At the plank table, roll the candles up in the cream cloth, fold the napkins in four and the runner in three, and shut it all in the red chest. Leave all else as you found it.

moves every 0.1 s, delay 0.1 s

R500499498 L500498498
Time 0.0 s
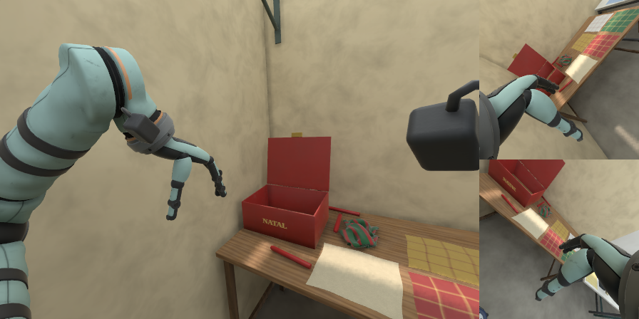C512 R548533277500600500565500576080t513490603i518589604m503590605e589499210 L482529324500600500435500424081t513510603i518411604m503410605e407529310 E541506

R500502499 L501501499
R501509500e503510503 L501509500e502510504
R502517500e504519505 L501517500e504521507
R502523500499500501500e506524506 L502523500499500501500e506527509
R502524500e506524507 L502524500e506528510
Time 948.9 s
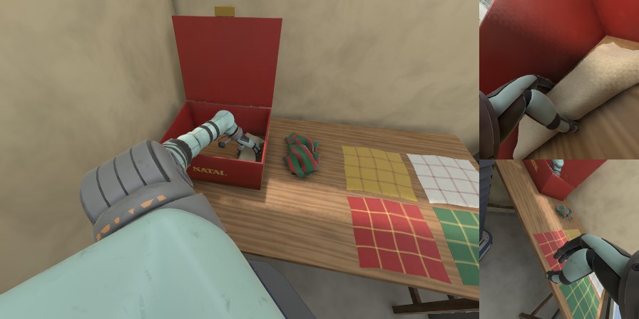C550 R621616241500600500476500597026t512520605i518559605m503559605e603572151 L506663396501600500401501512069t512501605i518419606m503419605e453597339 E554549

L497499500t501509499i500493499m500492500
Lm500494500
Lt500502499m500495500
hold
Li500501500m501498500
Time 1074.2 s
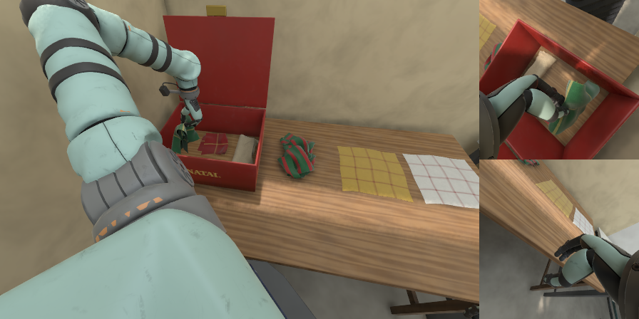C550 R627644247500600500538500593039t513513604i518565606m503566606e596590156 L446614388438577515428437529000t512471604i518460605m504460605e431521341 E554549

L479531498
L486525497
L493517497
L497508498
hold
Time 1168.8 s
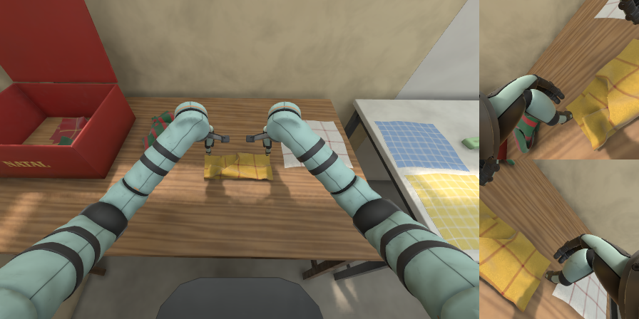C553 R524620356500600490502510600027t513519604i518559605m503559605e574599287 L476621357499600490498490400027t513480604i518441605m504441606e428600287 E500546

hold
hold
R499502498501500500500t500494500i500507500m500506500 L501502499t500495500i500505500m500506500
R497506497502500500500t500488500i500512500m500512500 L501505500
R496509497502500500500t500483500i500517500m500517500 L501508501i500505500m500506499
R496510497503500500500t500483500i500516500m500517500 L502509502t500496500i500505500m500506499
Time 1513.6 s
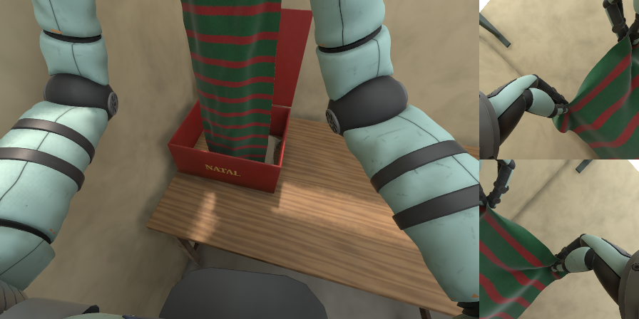C551 R514500367503581559512441580000t510536605i518541605m502540606e547541306 L475500377525581553472559424000t511467605i517459605m505458605e437547319 E506549

R506515514501500500500e524504503 L505515514501500499500
R506515515e522503502 L505515515501500499500
R505514514501499500500e518505501 L505514514
R504512511 L503512510501500500500
R503507506 L502507506
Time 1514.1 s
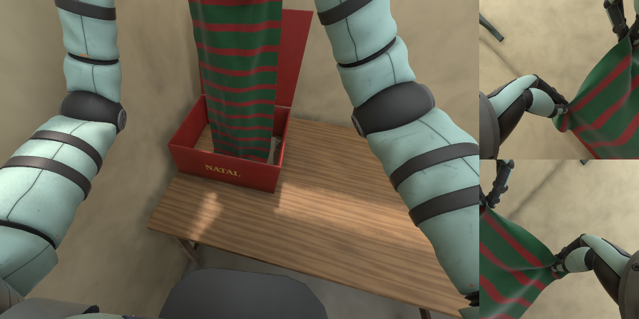C551 R516510376503580560512440579000t510536605i518541605m502540606e557544307 L477510386526580554473560425000t511467605i517459605m505458605e437554319 E506549

R502503501 L501503502501500500500
R501499499
L501498498
hold
hold
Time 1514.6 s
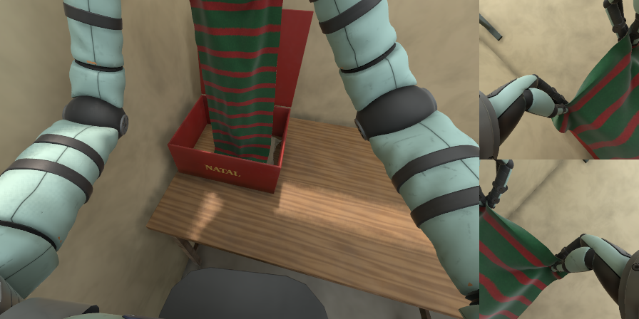C551 R517511378503580560512440579000t510536605i518541605m502540606e558544307 L478512388526579555473561425000t511467605i517459605m505458605e437555319 E506549

hold
L501498498
R502498498 L502497498
hold
hold
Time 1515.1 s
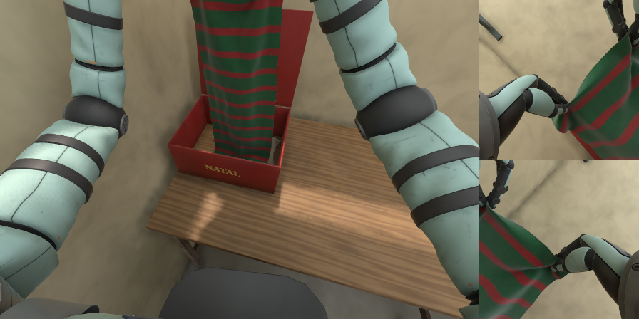C551 R517511378503580560512440579000t510536605i518541605m502540606e558544307 L478511388526579555473561425000t511467605i517459605m505458605e437554319 E506549

hold
hold
hold
hold
hold
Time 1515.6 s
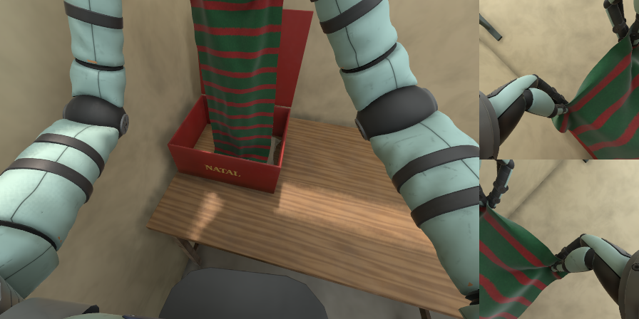C551 R517511378503580560512440579000t510536605i518541605m502540606e558544307 L478511388526579555473561425000t511467605i517459605m505458605e437554319 E506549

hold
hold
hold
hold
hold
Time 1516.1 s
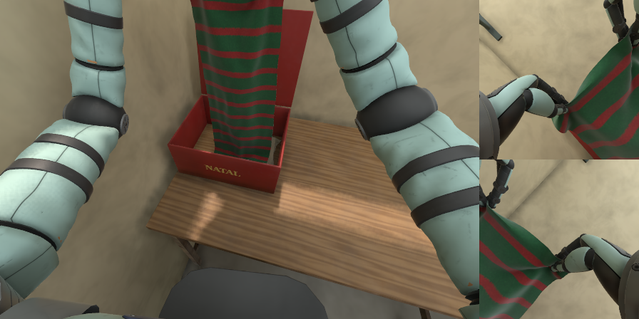C551 R517511378503580560512440579000t510536605i518541605m502540606e558544307 L478511388526579555473561425000t511467605i517459605m505458605e437554319 E506549

hold
hold
hold
hold
hold
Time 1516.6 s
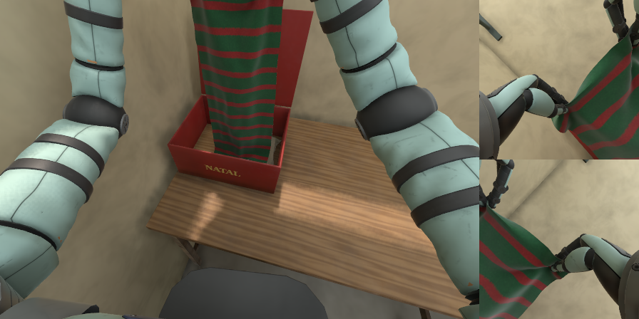C551 R517511378503580560512440579000t510536605i518541605m502540606e558544307 L478511388526579555473561425000t511467605i517459605m505458605e437554319 E506549

hold
hold
hold
hold
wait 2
R502503503501500500500 L502503503501500500500
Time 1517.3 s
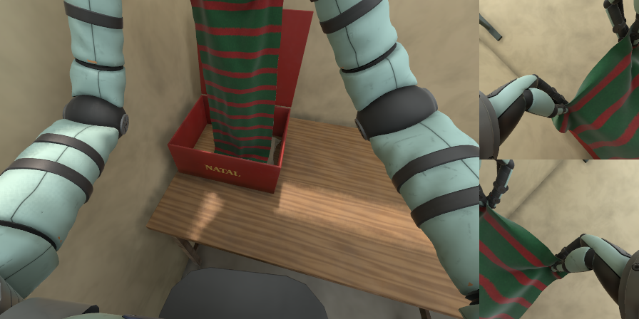C551 R517511378503580560512440579000t510536605i518541605m502540606e558544307 L478511388526579555473561425000t511467605i517459605m505458605e437554319 E506549

R503509508502500500500 L503509509
R505513513502500500500 L504513513502500499500
R506515516503500500500 L506515515
R506516517503500500500 L506516516502500499500
R506516516503500500500 L505516516503500499500
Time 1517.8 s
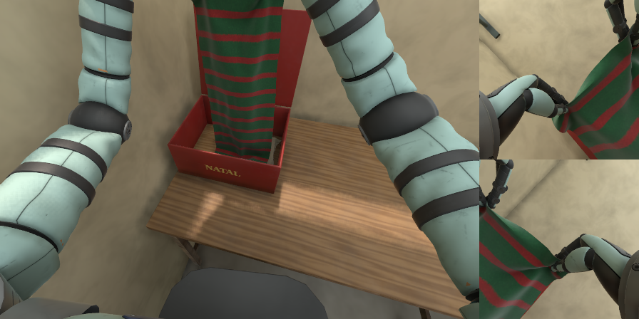C551 R519518385503577563512437577000t510536605i518541605m502540606e561548307 L480518395527578557473563427000t511467605i518459605m505458605e438559318 E506549

R506516515 L505516516503500499500
R505516515503500499500 L505516516503500499500
R506516516503500499500 L505516516503500499500
R506516516503500500500 L505516516502500499500
R506516516503500500500 L505516516502500499500
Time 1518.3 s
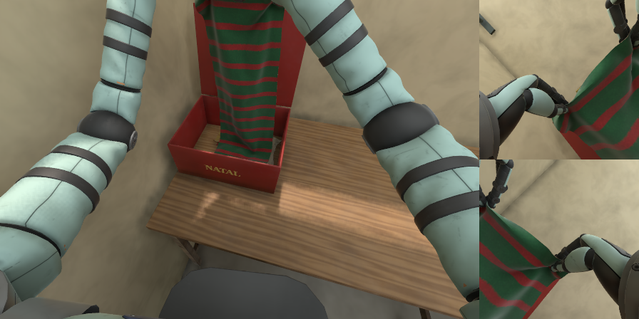C551 R522528395505574567511433574000t510536605i518541605m502540606e564552307 L483528405529574560474567430000t511467605i518459605m505458605e439563318 E506549

R506516516502500500500 L505516516503500499500
R505516516503500500500e503500500 L505516516503500499500
R505516516503500500500 L505516516503500499500
R506515516503500500500 L506515516503500499500
R505515515 L505515515
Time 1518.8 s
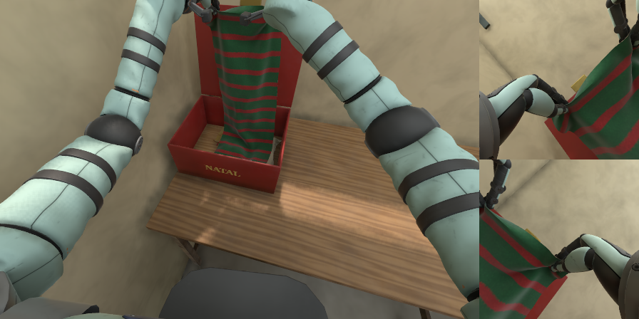C551 R525538405505571570511430570000t510536605i518541605m502540606e565554306 L486538415530571563475570433000t511467605i518459605m505458605e441565317 E506549

R504512511502500500500 L504511511502500500500
R503507507 L503507507
R502502502
R501499499 L500499498
hold
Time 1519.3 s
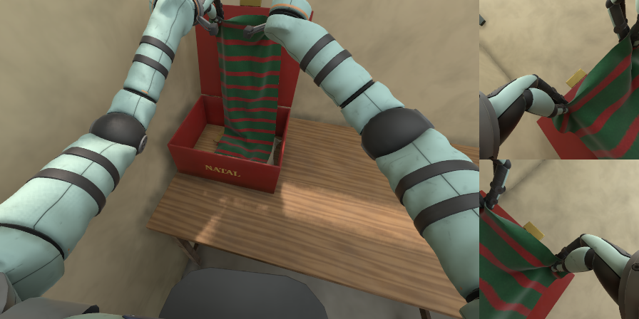C551 R526543410505569572511428569000t510536605i518541605m502540606e564554306 L487543420530570565475572435000t511467605i518459605m505458605e443564317 E506549

hold
hold
hold
hold
hold
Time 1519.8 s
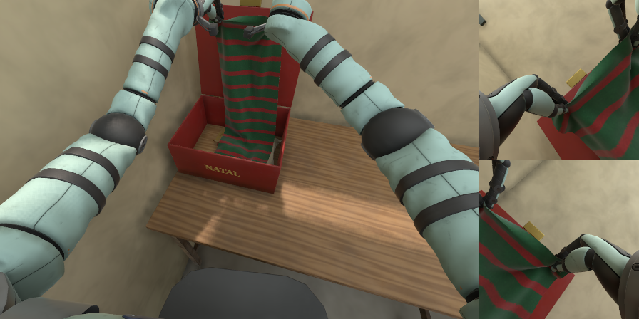C551 R526543411505569572511428569000t510536605i518541605m502540606e564554306 L487543421530570565476572434000t511467605i518459605m505458605e443564317 E506549

hold
hold
hold
hold
hold
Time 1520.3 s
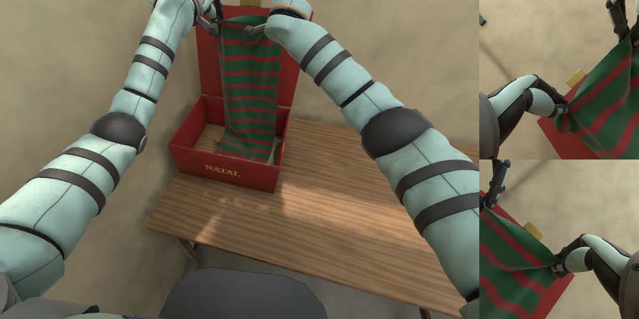C551 R526543411505569572511428569000t510536605i518541605m502540606e564554306 L487543421530570565476572435000t511467605i518459605m505458605e443564317 E506549

hold
hold
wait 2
R499504495498499500500 L500504496498500500500
R498511492496499500500 L499510493496500501500
R498515490495500500500 L499515490495500502500
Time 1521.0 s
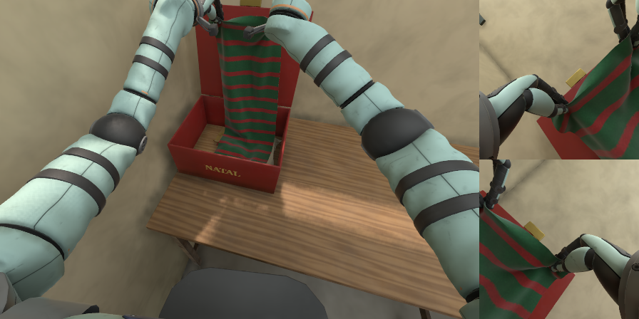C551 R526545410504571570511430570000t510536605i518541605m502540606e565556306 L487545420530571563475570433000t511467605i518459605m505458605e442566317 E506549

R498517488494500501500 L498518487494500502500
R497517486493500501500 L497518486494500502500
R497518485493500501500 L497517486494500502500
R497518485493500501500 L497517485494500503500
R497518485493500501500 L498517485494500503500
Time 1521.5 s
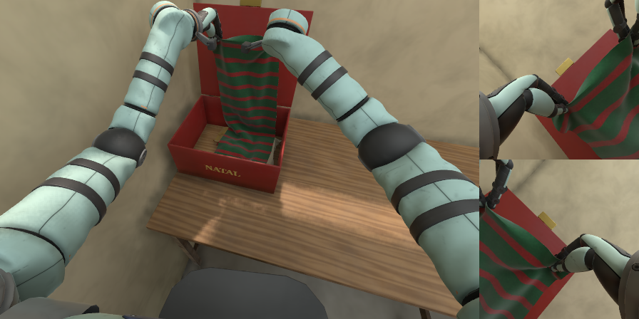C551 R524556403503579561512439578000t510536605i518541605m502540606e566563305 L485556413527579555473561426000t511467605i518459605m505458605e439574314 E506549

R497517485493500501500e502509498 L497517485493500502500
R497517485493500501500 L497517485493500502500
R497517485493500501500 L497516485494500502500
R497515484493500501500 L497516484493500503500
R497516483493500501500 L497516483493500503500
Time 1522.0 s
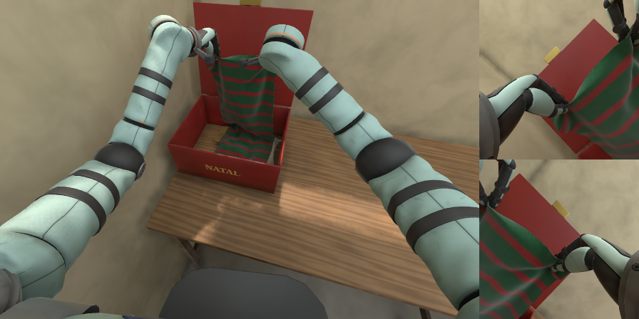C551 R522566395502586550513450586000t510536605i518541605m502540606e566570303 L483566405523586545471551419000t511467605i518459605m505458605e437581311 E506549

R496515484493500501500 L497515484493500502500
R497511487494500501500 L497511487494500502500
R499507491496500500500 L498507491
R500503495 L500503495498501501500
R500500498
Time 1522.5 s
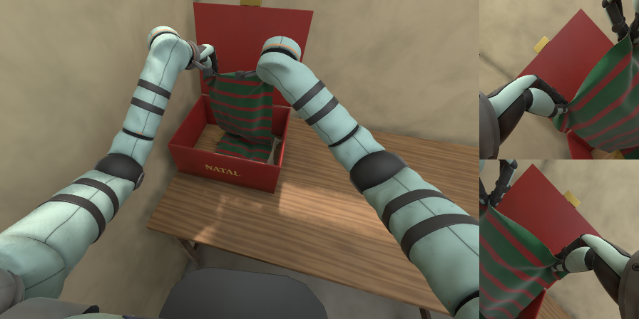C551 R520573388500591542513459590000t510536605i518541605m502540606e566575301 L481574399520591537469542415000t511467605i518459605m505458605e436584309 E506549

hold
hold
L500498498
hold
hold
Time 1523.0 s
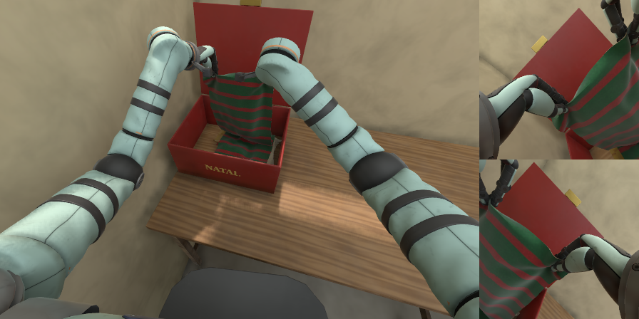C551 R520574388501591541513459590000t510536605i518541605m502540606e566575301 L481574398520591536468541414000t511467605i518459605m505458605e436584309 E506549

hold
hold
hold
hold
hold
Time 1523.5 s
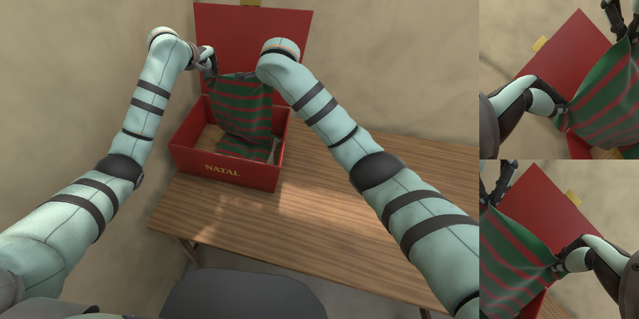C551 R520574388501591541513459590000t510536605i518541605m502540606e566574301 L481574398520591536468541414000t511467605i518459605m505458605e436584309 E506549

hold
hold
hold
hold
R501499497499499500500 L500497497500499500500
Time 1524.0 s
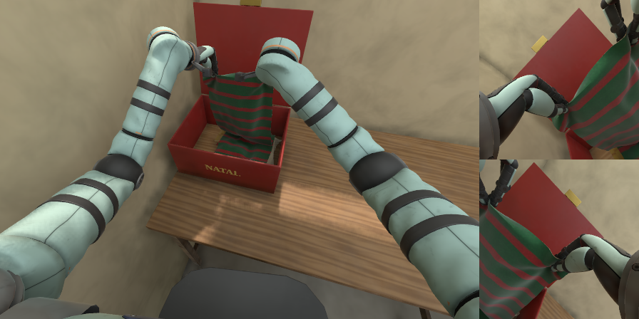C551 R520574388501591541513459590000t510536605i518541605m502540606e566574301 L481574398520591536468541414000t511467605i518459605m505458605e436584309 E506549

R501500496 L500495494499498500500
R501500496498498501500 L500494492498497501500
R501500495497497501500 L501493492498497501500
R501500495498497500500 L501493492498498501500
R501500495498498500500 L500493491498498501500
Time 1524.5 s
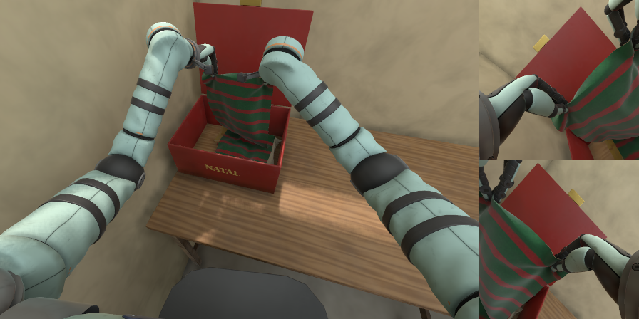C551 R520575387498592538510462592000t510536605i518541605m502540606e567575301 L481571395517592534472538412000t511467605i518459605m505458605e437584309 E506549

R500500495497498501500 L500493491498497501500
R500500495497497501500 L500493492497497501500
R500500496 L500494493
R501500497 L500495495499499500500
R500499497 L500497497
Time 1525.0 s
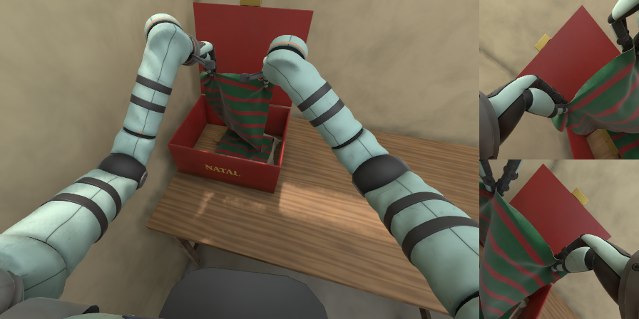C551 R520576385496594535507466594000t510536605i518541605m502540606e568576301 L481569392515594531475534409000t511467605i518459605m505458605e438584310 E506549

R500498498
hold
hold
hold
hold
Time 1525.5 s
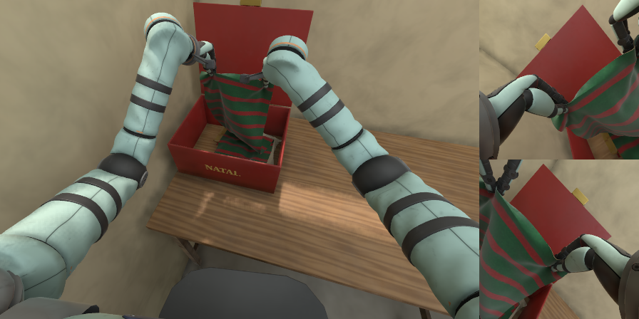C551 R520576385496594535507466594000t510536605i518541605m502540606e568576301 L481569392515594531475534409000t511467605i518459605m505458605e438584310 E506549

hold
hold
hold
hold
hold
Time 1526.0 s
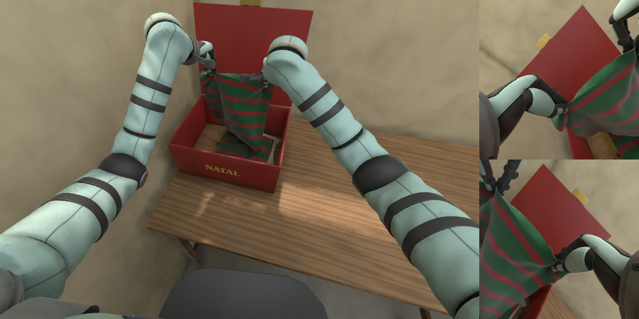C551 R520575385496594535507466594000t510536605i518541605m502540606e568576301 L481569392515594531475534409000t511467605i518459605m505458605e438584310 E506549

hold
hold
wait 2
R502493502501502499500 L502494503502500500500
R503487506503504499500 L504490508504500500500
R504483509505505499500 L504488512505499500500
